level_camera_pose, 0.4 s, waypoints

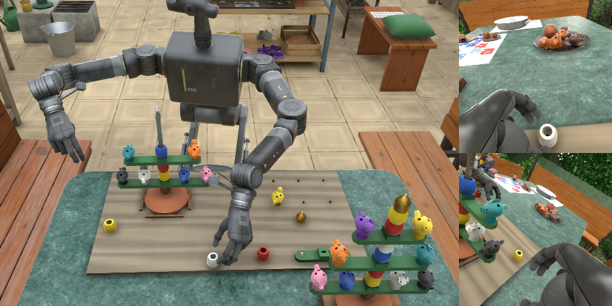R -451 814 1000, 23 97 -9, 37 -17 -91, 45, tips 15 17 124, 24 76 125, 6 77 125, -10 40 66, -22 39 60. L -11 938 733, -47 87 -15, -30 0 95, 46, tips 15 -17 124, 23 -78 125, 6 -77 125, -10 -40 66, -21 -39 59. Base. Camera 999, 1 63 78, 100 -2 0
R387704500523597491537483409045t500500500i500500500m500500500r500500500l500500500 L497734433453587485470500595046t500500500i500500500m500500500r500500500l500500500 B500500500

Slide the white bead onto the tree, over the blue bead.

L494741432453587485470500595031t500491500i500511500m500509500r500500501l500500501
